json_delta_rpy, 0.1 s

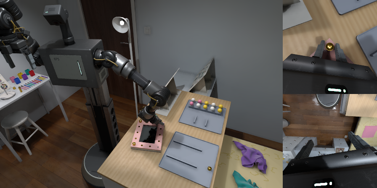R 383 -51 742, 0 0 -100, 0 100 0, 110. L -34 561 46, -38 52 -77, 81 59 1, 33. Base. Camera 1014 683 1100, -78 -20 -59, -21 98 -6

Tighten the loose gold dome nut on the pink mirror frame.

{"left": {"position": {"x": 0.0, "y": 0.0, "z": 0.2}, "rotation": {"roll": 0.1, "pitch": -0.1, "yaw": 8.8}}}
